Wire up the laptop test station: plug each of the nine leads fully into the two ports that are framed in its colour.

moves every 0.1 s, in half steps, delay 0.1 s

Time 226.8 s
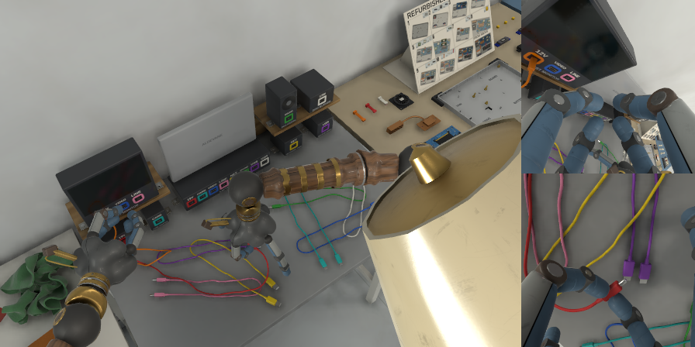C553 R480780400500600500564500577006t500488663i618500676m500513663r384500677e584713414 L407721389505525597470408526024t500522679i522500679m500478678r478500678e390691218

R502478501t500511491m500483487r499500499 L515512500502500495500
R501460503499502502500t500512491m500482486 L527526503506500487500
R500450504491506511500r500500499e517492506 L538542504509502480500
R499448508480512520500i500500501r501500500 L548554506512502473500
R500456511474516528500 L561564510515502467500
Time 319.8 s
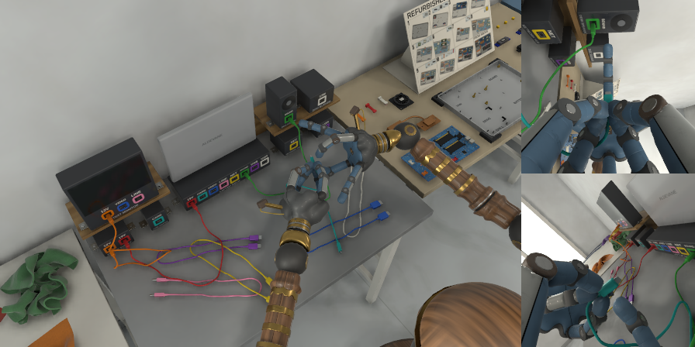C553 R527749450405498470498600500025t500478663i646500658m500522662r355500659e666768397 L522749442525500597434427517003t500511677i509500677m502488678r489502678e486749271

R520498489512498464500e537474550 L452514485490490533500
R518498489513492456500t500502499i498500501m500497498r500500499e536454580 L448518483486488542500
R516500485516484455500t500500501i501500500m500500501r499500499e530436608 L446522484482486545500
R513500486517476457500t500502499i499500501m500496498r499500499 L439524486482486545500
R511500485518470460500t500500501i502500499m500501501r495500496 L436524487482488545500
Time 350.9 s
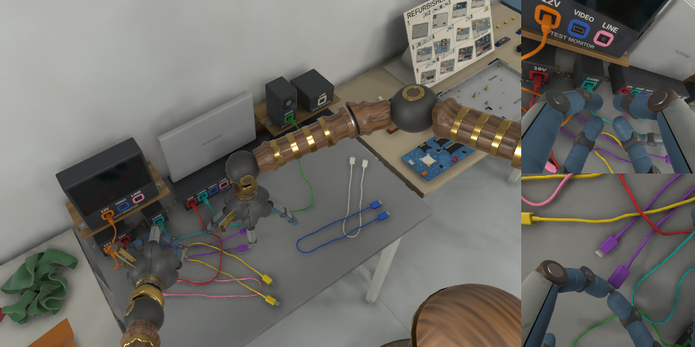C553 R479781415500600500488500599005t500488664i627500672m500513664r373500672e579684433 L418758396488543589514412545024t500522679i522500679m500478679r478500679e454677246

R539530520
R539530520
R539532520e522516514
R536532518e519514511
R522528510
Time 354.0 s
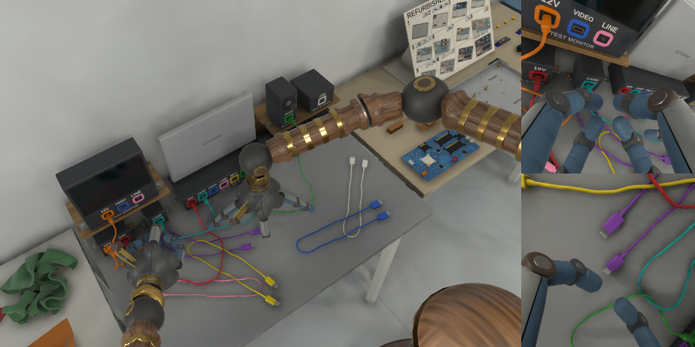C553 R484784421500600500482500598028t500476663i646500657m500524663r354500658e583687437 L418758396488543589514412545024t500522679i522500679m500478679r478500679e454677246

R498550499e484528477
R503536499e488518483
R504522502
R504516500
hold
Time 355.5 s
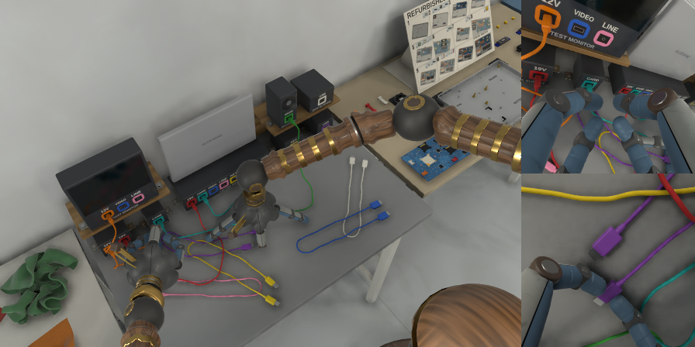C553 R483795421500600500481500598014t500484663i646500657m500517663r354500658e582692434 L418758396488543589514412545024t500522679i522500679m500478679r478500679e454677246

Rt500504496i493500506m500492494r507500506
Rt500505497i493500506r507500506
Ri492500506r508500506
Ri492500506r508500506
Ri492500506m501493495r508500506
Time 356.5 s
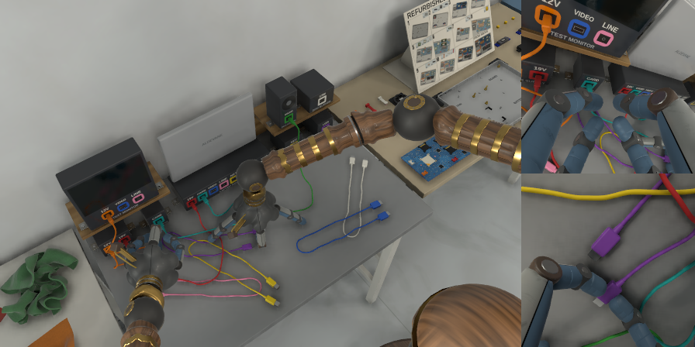C553 R483795421500600500481500598012t500484662i640500662m500515661r363500665e582692434 L418758396488543589514412545024t500522679i522500679m500478679r478500679e454677246

R503486499i492500506
R503480499i492500506
R503472499i492500505
R503462499i492500505
R503456499i493500504e497476503
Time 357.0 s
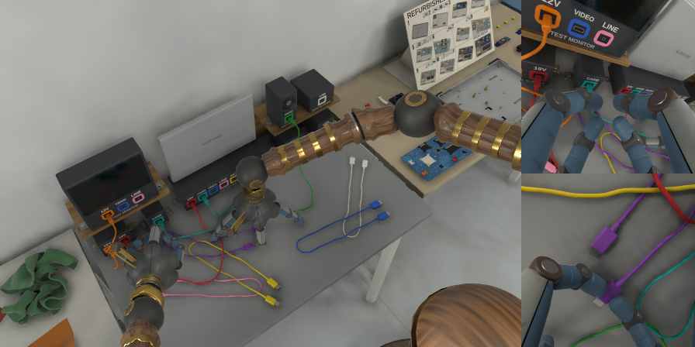C553 R483790421500600500481500598012t500484662i629500671m500515661r370500671e583689436 L418759396488543589514412545024t500522679i522500679m500478679r478500679e454677245

R503454499i493500504e497474503
R503458499e497484501
R503470499i496500502e496490498
R502482501e491490496
Ri497500501e490496493
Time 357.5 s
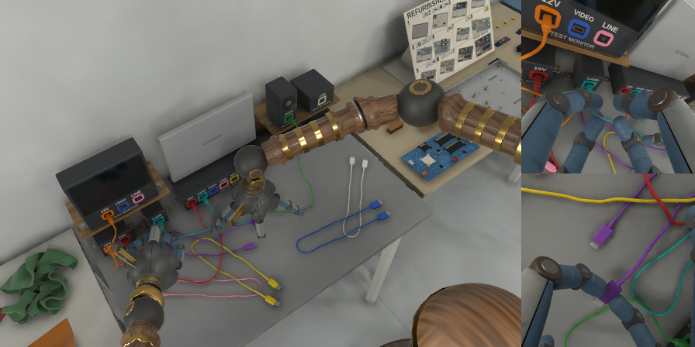C553 R483781421500600500481499598012t500484662i621500675m500515661r370500671e583684437 L418758396488543589514412545024t500522679i522500679m500478679r478500679e454677246

R503496499
Ri497500501
hold
hold
R508478501500496500500t500506496m500491494
R512458503500490500500t500509493i501500500m500485489
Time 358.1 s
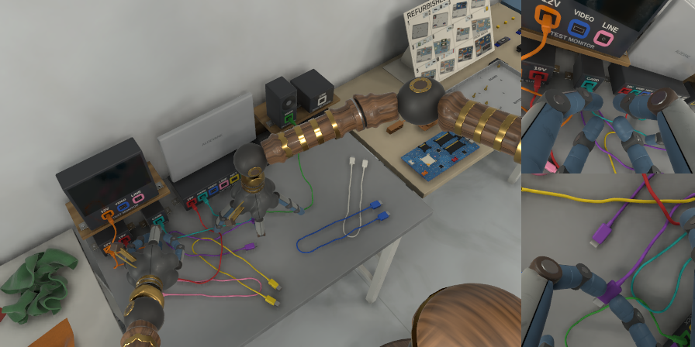C553 R483780421500600500481500598012t500484662i617500677m500515661r370500671e583683438 L418758396488543589514412545024t500522679i522500679m500478679r478500679e454677246

R520450509500480500500t500510493i500499500
R530450516500468500500i499500500m500484489
R537454519498456499500
R540458523498450499500e528472526
R544464524502450501500m500484488
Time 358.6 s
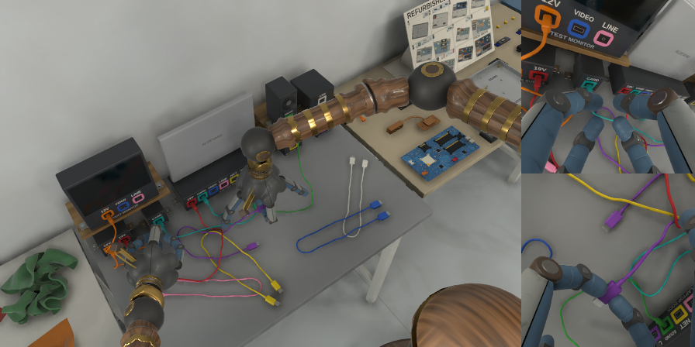C553 R489768424500600500457500590011t500484662i616500677m500515662r370500671e590677444 L418758396488543589514412545024t500522679i522500679m500478679r478500679e454677246

R548466526506452505500
R547470523512456512500
R545476522520460520500 L506496501
R544482520523466526500e575474538 L520494509502502496500
R542484519524470530500 L538492517501502492500
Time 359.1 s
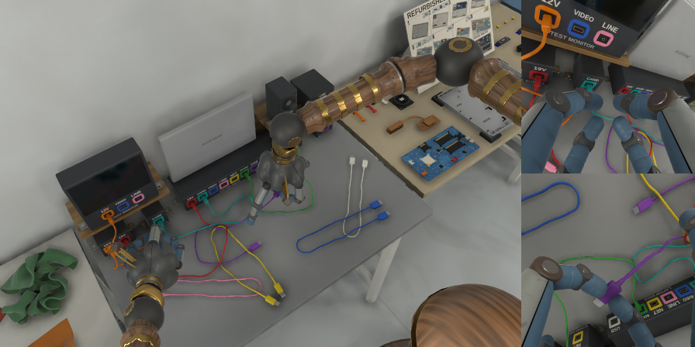C553 R500759432489599509423486562011t500484662i616500677m500515662r370500671e606669455 L419758397488543589514412545024t500522679i522500679m500478679r478500679e454678245

R540484518521470536500 L558488528505504485500
R538488517519470537500 L573486537507508475500
R538490517516470538500 L585486545509510471500
R537490519515470540500e623534520 L592484548509510469500e485496544
R537490519512470541500e630546513 L600482550508512468500e486500546
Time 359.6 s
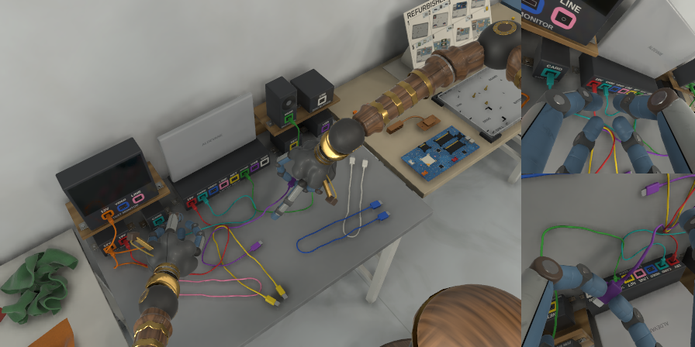C553 R509755437453586519420449532011t500484662i616500677m500515662r370500671e635669465 L435756406501539592500408539024t500522679i522500679m500478679r478500679e452678250

R536490518510470542500e635560502 L600482550507510470500e488514545
R535494520508470545500e634570490 L602486550508510473500
R533494519506470545500e628574479 L602484550508510473500
R530496520504470546500e614574470 L603484549508510473500
R528496521501470547500e594568466 L603484549508510473500
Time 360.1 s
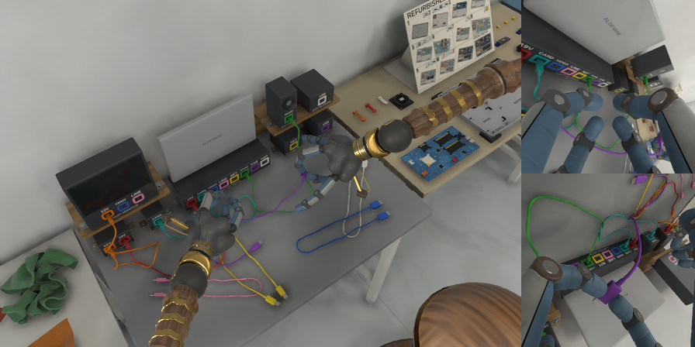C553 R517752442419559507442419505011t500484662i616500677m500515662r370500671e671684465 L463751420520530594477409534024t500522679i522500679m500478679r478500679e450683261

R528498521498474548500 L603486549508510473500
R525498522496478549500 L604486547508512473500
R524500520494482552500 L607488546506512472500
R519500517492488551500 L603490544506510472500
R515502516492494547500 L596492539507508479500e516562551
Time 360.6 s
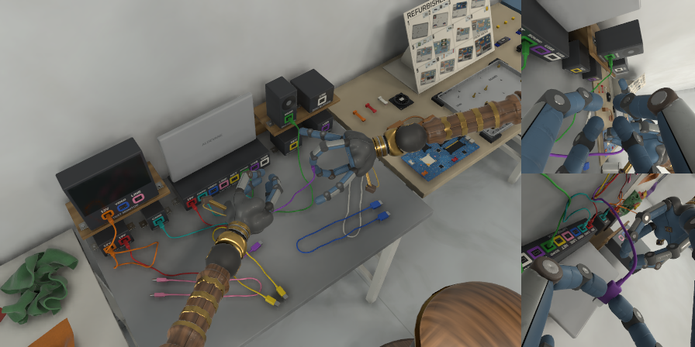C553 R523749447402517486483401497011t500484662i616500677m500515662r370500671e691707453 L493747434535516592457415531024t500522679i522500679m500478679r478500679e451697274

R508500512492500542500 L587494530505506489500
R499498508494502532500 L568498520502502495500
R493498506497500521500 L549500509501502498500
R492498503 L538502504498508499500
L531504505497514501500
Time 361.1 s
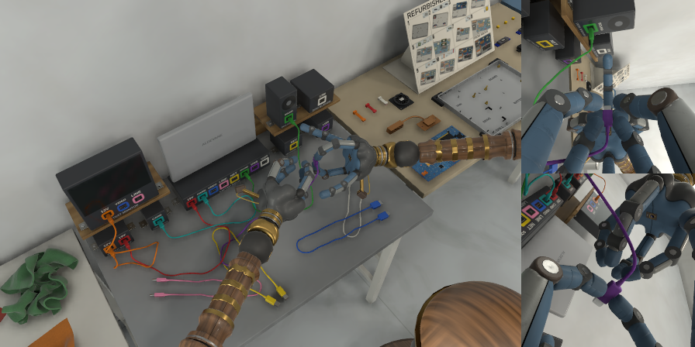C553 R524748450403483483517401502011t500484662i616500677m500515662r370500671e690730440 L514746442541508591449420531024t500522679i522500679m500478679r478500679e456712282

L527504503
L526502501500504500500
L521500498
L513500499
L509500500
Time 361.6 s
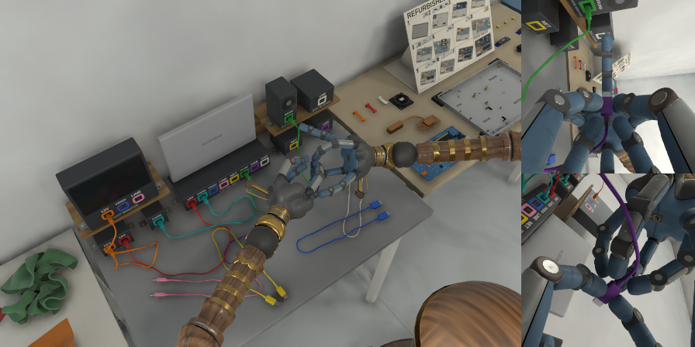C553 R524748450403482483518402502011t500484662i616500677m500515662r370500671e689730440 L521747443547510588451420535024t500522679i522500679m500478679r478500679e454709288

Rm501484487
R503498499499500502500 L501498498
hold
hold
R501498498
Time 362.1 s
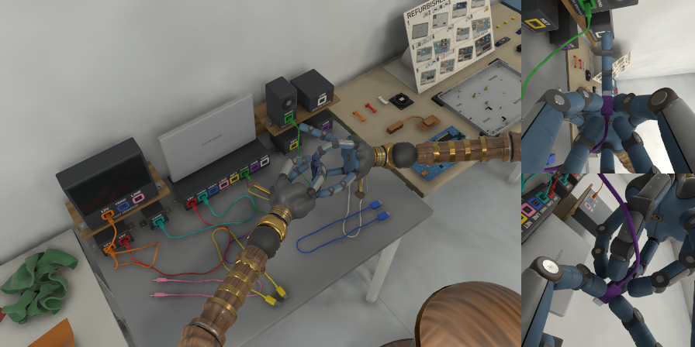C553 R524748450403481483518402503011t500484662i616500677m500515661r370500671e689731439 L522747443547510588451420535024t500522679i522500679m500478679r478500679e455710288

hold
L501498498
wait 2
L503500497500494500500
L506502496502490501500
L506502496502490501500
L505500498502490501500
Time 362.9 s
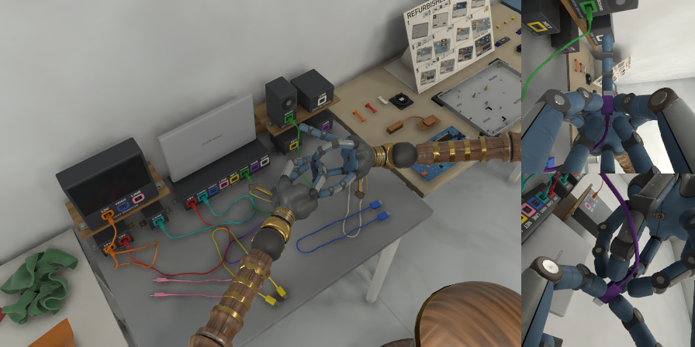C553 R524748450403481483518402503011t500484662i616500677m500515661r370500671e689731439 L522748443543509590450420532024t500522679i522500679m500478679r478500679e458716284

hold
Lm500499500
L501500498
Lt500497500i497500500m500503500r502500500
Lt500492500i494500500m500508500r508500500
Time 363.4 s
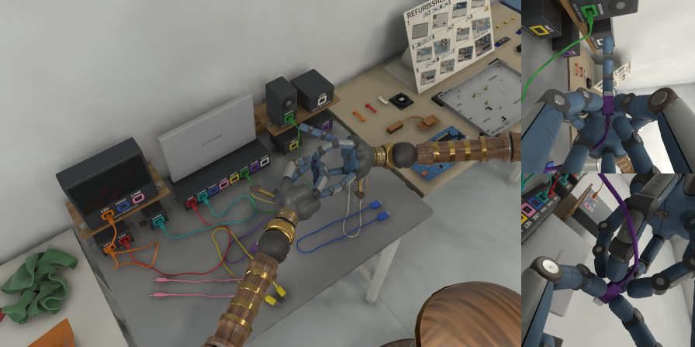C553 R524748450403481483518402503011t500484662i616500677m500515661r370500671e689731439 L522748443540509591449420530023t500522679i522500679m500478679r478500679e462724281

Lt500495500m500507500r507500500
Lt500495500i494500500
Lt500496500i494500500m500505500
Lt500495497i493500496m500507496r508500496
Lt500489494i484500490m500517490r518500490
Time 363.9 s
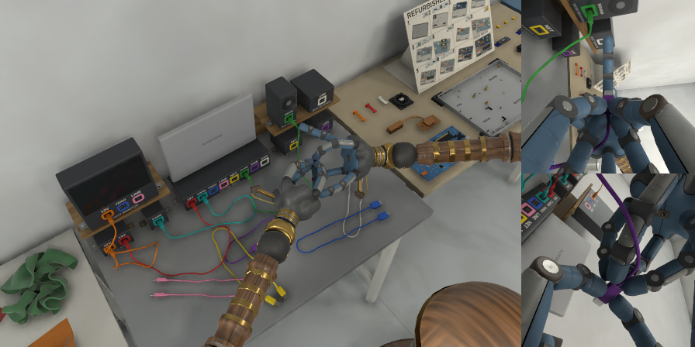C553 R524748450403481483518402503011t500484662i616500677m500515662r370500671e689731439 L522748443540509591449420530007t500513678i513500679m500486679r484501679e462724281

Lt500484490i477500484m500525483r526499484
Lt500484491i477500485m499526483r527499483
hold
hold
Lt500503503i504501503m498498501r499499501
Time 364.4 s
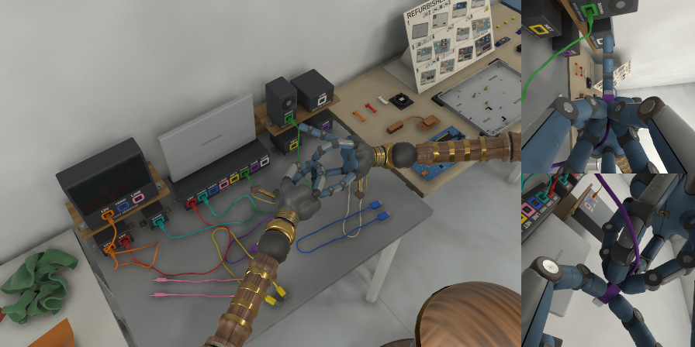C553 R523748450403481483518402503011t500484662i616500677m500515662r370500671e689731439 L523748443540509591449420530002t500509676i510499677m502487678r487501678e462724281

Lt500498499i494501497m498509495r509499495
L501498498t500490494i484501490m498519489r519499489
L503498497t500501501i500501501m498502500r502499500
L505500498m498502500r502498500
Lt500502501m497502500
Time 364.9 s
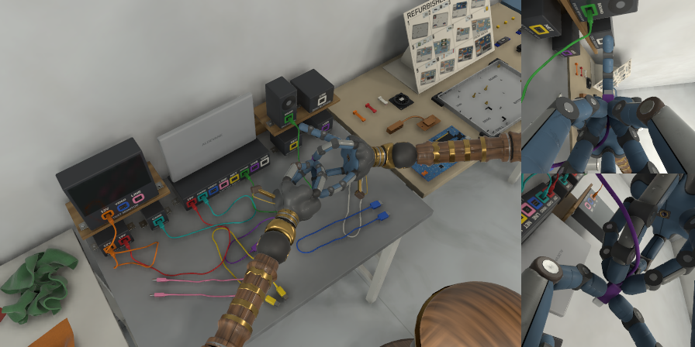C553 R524748450403481483518402503011t500484662i616500677m500515661r370500671e689731439 L523748443540509591449419530005t500511679i512500679m502486679r486501680e462724281

Lr504498499
Rt500507496m501487491 L503498499m497504499
Rt500502498m500495497 Lr505497498
Rt500499500m500501500 Lm497504498
Rt500499500 Lm497505497r506497497
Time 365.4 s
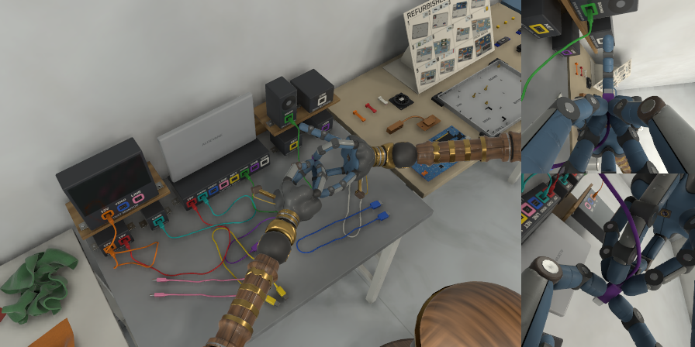C553 R524748450403481483518402503013t500483662i616500677m499515662r370500671e689731439 L523748443540509591449420530007t500512679i513500680m501486680r486501680e463724281

R501498498t500499500m501502500 L501498498
Rt500498499m501502499 Lm496505497r507496496
Rt500494500i506500497m500506500r497500498 L503498499
Rt500493500i517500491m500507500r492500494 Lm496506497r507496496
R501498498t500496501i520500488m500505501
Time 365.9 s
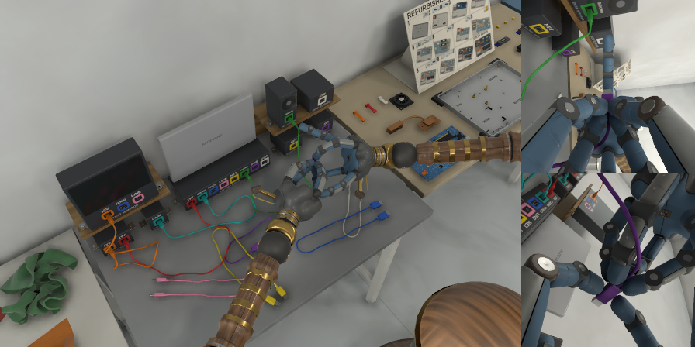C553 R524748450403481483518402503025t500477662i622500674m500521662r368500669e689731439 L523748443540509591449420530006t500512679i513500680m501486680r486501680e463725281

Ri519500488m500503501 L503500499r508496496
Ri514500490r495500496 Lm495507496
Ri509500493r495500496 Lr508495495
Ri506500495r488500490 Lr509495495
R511500500 Lm495507496
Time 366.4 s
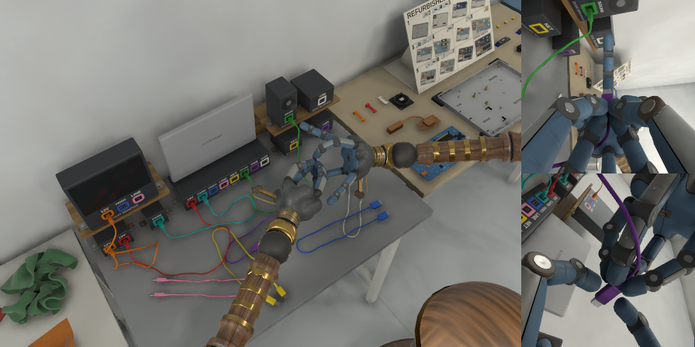C553 R524748450403481483518402503028t500476663i644500659m500524662r362500665e689731439 L523748443540509591449420530006t500512679i513500680m501487680r486501680e463725281

R523504502r492500493
R534506502501502498500r497500497 L492500499499498506500m494508496r510494495
R543506502502502496500 L480506500497496512500m494508495
R548508502502508486500 L477512503493492521500r510494494
R548510500503516473500 L480516504488490532500r511494494
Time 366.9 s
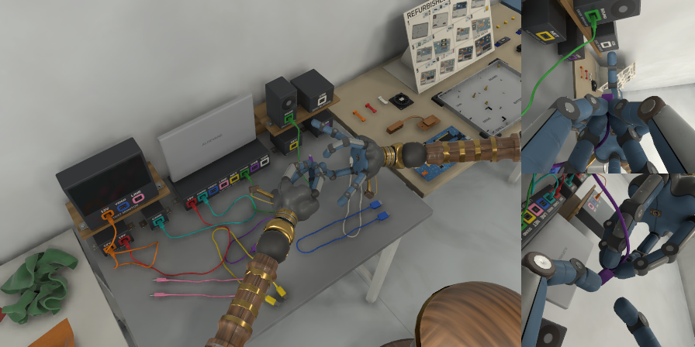C553 R533750451402487486513401501029t500476663i646500658m500524662r355500658e699728437 L519750444536515592455416531006t500512679i513500680m501487679r487501680e463725280

R548508500504520462500 L480518504486488542500m494509495
R547508499503524455500 L477522507484486545500
R544510496499526453500 L475526511483484547500m493509495r511494494e522534523
R541510497496524454500 L475530513483486547500m493510495e520530533
R541510497495524454500 L475530513483486547500e511516544
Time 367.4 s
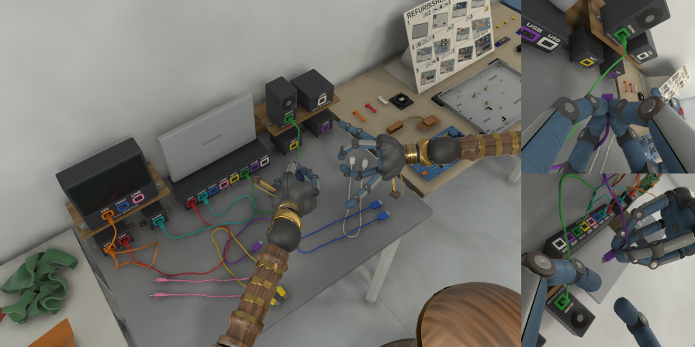C553 R546755452404527509474404502029t500476663i646500658m500524662r354500658e715714437 L512758446513540591489409541006t500512679i513500680m501487679r487501679e468732284

R539510496493526453500 L472534514483486547500r512494494e505506553
R539512496490526454500 L473536516480488548500r512493493e503502563
R539512496489524456500 L475536517480488548500m492511494
R537512497487524455500 L474536519481488546500
R535512496483526455500 L473538521479488546500r513493493
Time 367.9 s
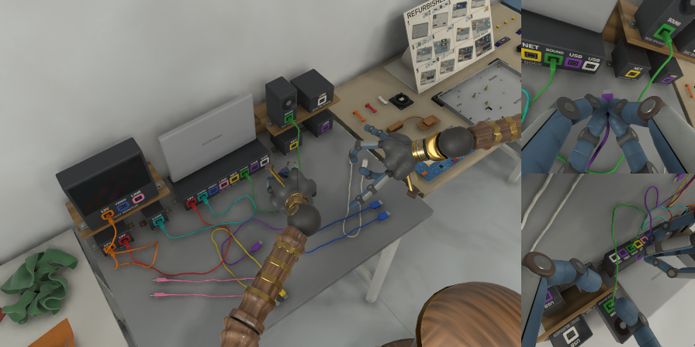C553 R557759452425561524441421519029t500476663i646500658m500524662r354500658e713702445 L504768450485553583520419555006t500512679i513500680m501487679r487501679e469733296

R532512497482526457500 L475538522479488547500
R531512499480526456500 L476538524479488547500m492512494e516490591
R531512499478526457500 L472540527482490540500r513493492
R529510498475526458500 L471542531486492531500m491512493
R525510498472526459500e423454535 L473536530492496518500
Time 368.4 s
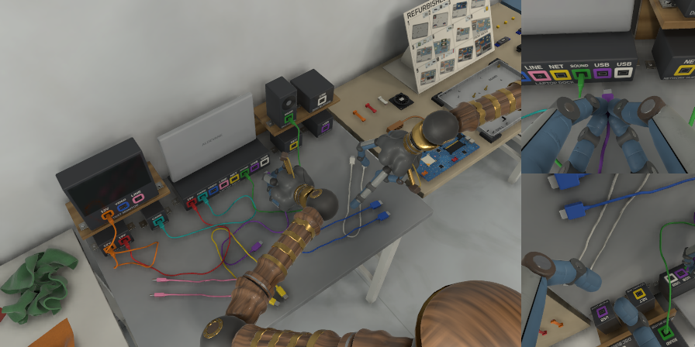C553 R568764452462589523424455547029t500476663i646500658m500524662r354500658e696686458 L494779457455555570542444572006t500512679i513500680m501487680r487501680e471729318

R522510499472526461500e428464529 L479528528r514492492
R521510498474524466500e438478520 L485516519499500502500m491512493
R516508498475520473500 L491506511r514492491
R518508499480516480500 L496498505m491512492
R521510498486510487500 L499498502r515492491
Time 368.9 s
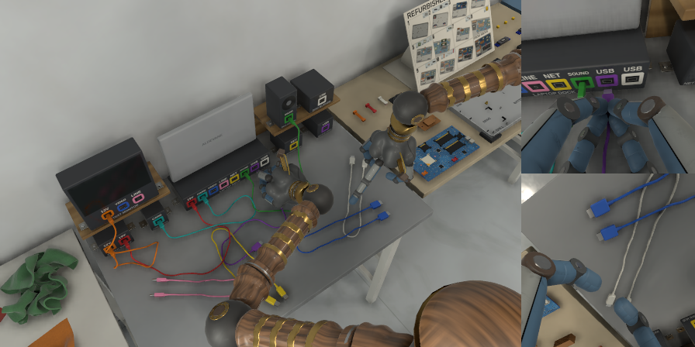C553 R577768451497600503430495571029t500476663i646500658m500524662r354500658e680678464 L489785463451554568544448574006t500512679i513500680m501487679r487501679e473728326

R514506498493506492500
Lm490513492
Lr515491491
hold
Lr516491491
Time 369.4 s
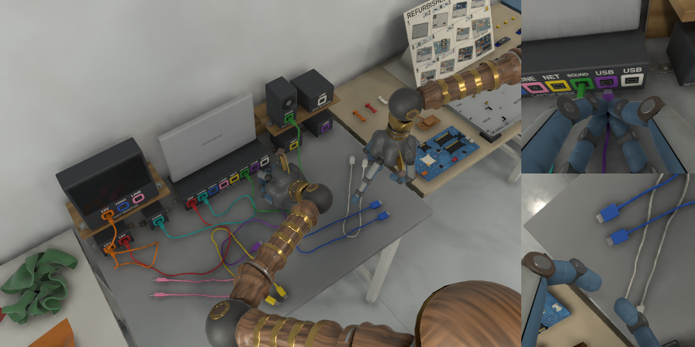C553 R578769451500600500431500573029t500476663i646500658m500524662r354500658e680679464 L489785463451555568544448574006t500512679i513500680m501487679r487501679e473728326

hold
Lm490514492
R499500497 L499498497
hold
Lm489514492
Lr517491490
Lm489515492
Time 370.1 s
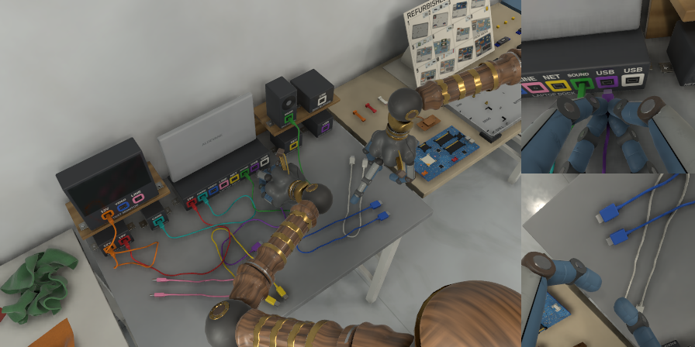C553 R578769451500600500431500573029t500476663i646500658m500524662r354500658e680679464 L489785463451555568544448574006t500512679i513500680m501487679r487501679e473728326

hold
Lm489515491r517490490
L497496503495498502500
L493494510491498505500r518490489
L495496511494498504500
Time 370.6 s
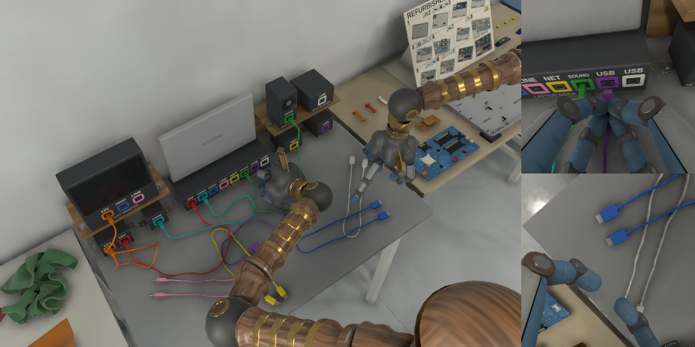C553 R578769451500600500431500573029t500476663i646500658m500524662r354500658e680679464 L489784464450556566544451575006t500513679i513500680m500487680r487501680e473728328

L497496507
R499498497 L496496505m489515490
L495498502r519489488
L497500501
L498500499
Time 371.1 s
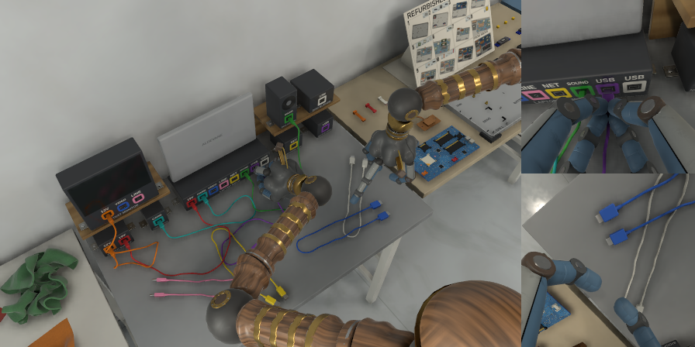C553 R578769451500600500431500573029t500476663i646500658m500524662r354500658e680679464 L487784466448556564544453576006t500512679i513500680m501487679r487501679e474726331

L498500499
L499500502m488516490
L499500502r519489488
L497498501
hold
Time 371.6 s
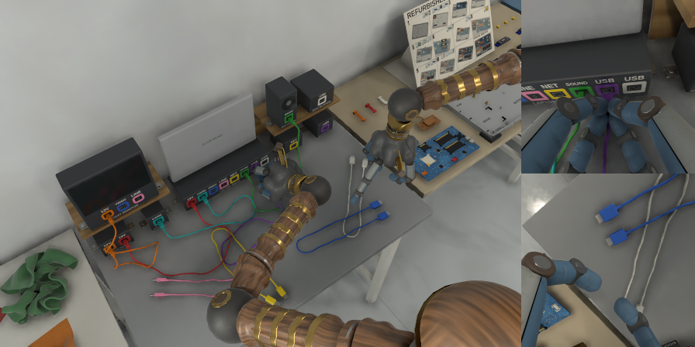C553 R578769451500600500431500573029t500476663i646500658m500524662r354500658e680679464 L487785467449556564544453576006t500513679i513500680m501487679r487500679e474726331

L497496503m488516489
Lr520489487
L497498501m488517489
hold
hold
L497498503m488518489
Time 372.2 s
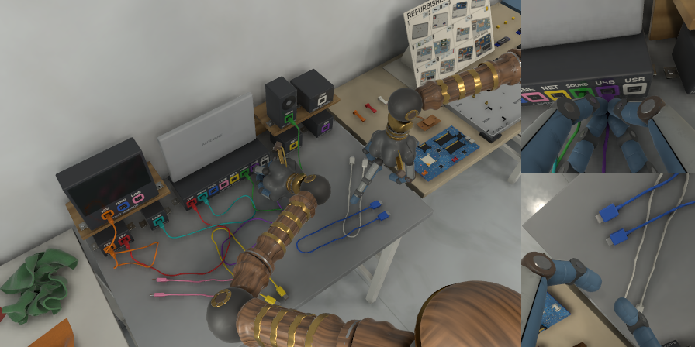C553 R578769451500600500431500573029t500476663i646500658m500524662r354500658e680679464 L487784467449557564544453576006t500512679i513500680m501487679r487500679e474726332

L494498508m487518489
L491498509
L491498511m487519489r521490487
L491498511
L491498511
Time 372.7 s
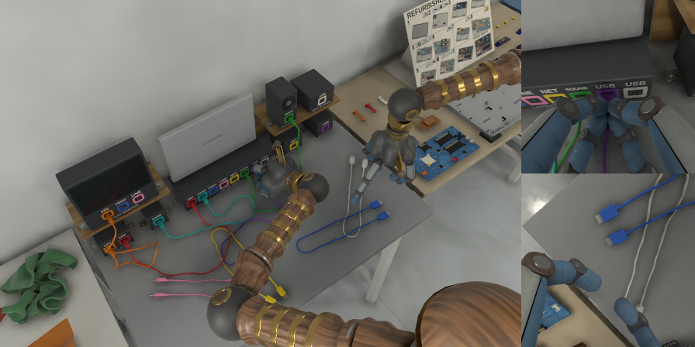C553 R578769451500600500431500573029t500476663i646500658m500524662r354500658e679679464 L486785468449557564544453577007t500512679i513500680m500486679r487500679e474725333

L489498515m488520488r522490486
L486496516
Lm488521487
Lm488522487
L491498505r523492486
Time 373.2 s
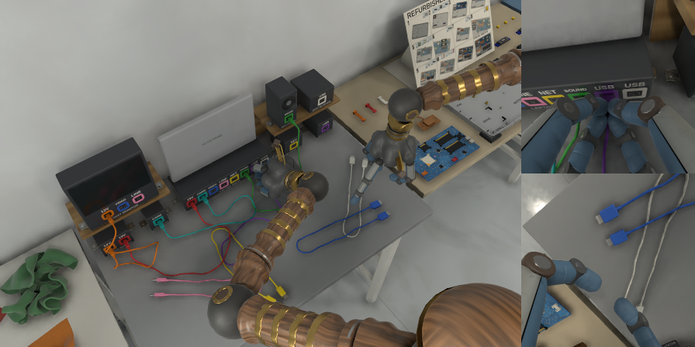C553 R578769451500600500431500573029t500476663i646500658m500524662r354500658e679679464 L486785469449558564544453577008t500512679i513500680m500485680r487499679e474725334

L496498498m489523486r523492485
L499498497
L500496496
Lm488523486r523491485
hold
